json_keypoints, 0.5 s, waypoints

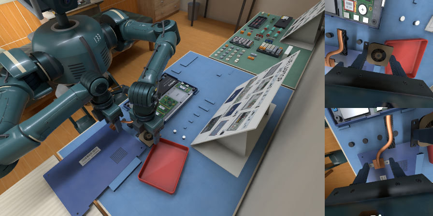R 349 -106 75, 0 1 -100, 100 1 0, 58. L 483 -54 69, 0 -1 -100, 100 0 0, 63. Base. Camera 741 -256 594, -44 48 -76, 76 64 -3
{"right": {"points": [348.6, -107.0, 195.1, 310.2, -106.8, 74.9, 387.8, -105.8, 75.2]}, "left": {"points": [483.5, -53.2, 189.2, 524.5, -53.8, 69.1, 441.6, -54.0, 69.4]}, "base": [0.0, 0.0, 0.000]}

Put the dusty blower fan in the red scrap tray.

{"right": {"points": [348.7, -107.2, 195.3, 315.3, -106.8, 75.2, 383.1, -106.0, 75.5]}, "left": {"points": [483.5, -52.5, 189.4, 519.7, -53.1, 69.3, 446.5, -53.3, 69.5]}, "base": [25.2, 0.0, 0.000]}
